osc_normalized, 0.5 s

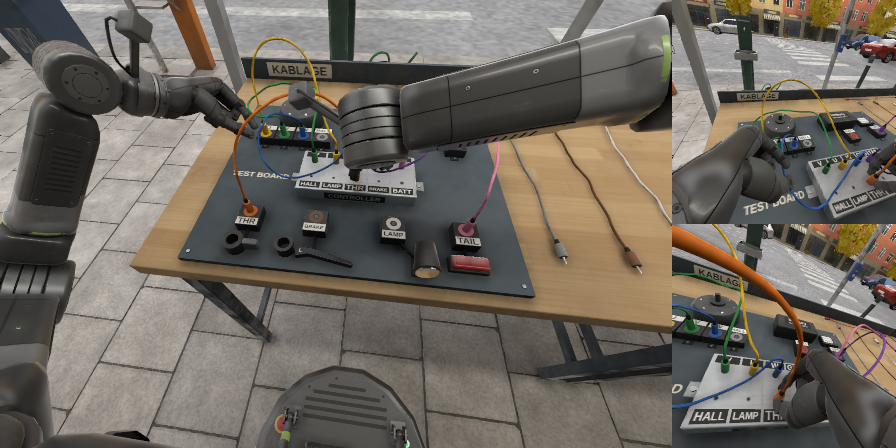R 517 24 68, 14 23 -96, 92 -39 4, 2, tips 15 35 124, 16 60 126, 7 45 62, -10 43 56, -22 42 51. L 543 227 130, 3 -66 -75, -100 -4 0, 2, tips 15 -35 125, 16 -59 126, 6 -44 74, -10 -40 66, -21 -39 59. Base. Camera 150 12 417, 56 9 -82, 12 -99 -2

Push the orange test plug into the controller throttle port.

[-0.003, -0.005, 0.012, 0.000, 0.000, 0.000, 0.84, -0.002, -0.037, 0.001, -0.007, 0.032, 0.001, 0.000, 0.000, 0.007, 0.000, -0.004, 0.007, 0.000, 0.000, 0.000, -0.006, -0.004, 0.022, 0.006, 0.002, 0.000, 0.93, 0.000, 0.015, 0.000, -0.002, -0.016, 0.000, 0.000, 0.000, 0.000, 0.000, 0.000, 0.000, 0.000, 0.000, 0.000, 0.000, 0.000, 0.000]
